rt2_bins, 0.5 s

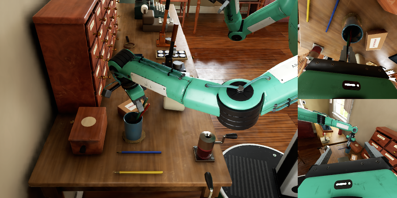R 494 -68 455, 34 91 -23, 89 -24 37, 110. L 683 284 150, -22 -17 -96, 61 -79 0, 6. Camera 507 956 723, 16 -78 -61, -97 -22 2

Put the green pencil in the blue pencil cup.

0 128 128 128 128 128 128 0 130 130 111 128 128 128 206
